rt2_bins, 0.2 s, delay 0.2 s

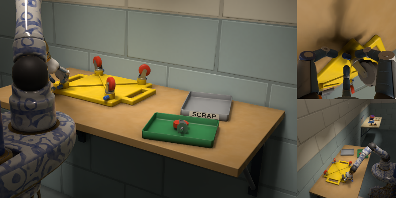R 542 278 49, 45 -5 -89, 89 11 45, 46, tips 0 -31 132, 26 15 132, -27 15 133. Base. Camera -862 -819 595, 86 39 -33, 42 -91 3

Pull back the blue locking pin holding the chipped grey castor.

0 132 126 120 128 128 128 191 128 129 128 128 128 128 128 128 128 128 128 128
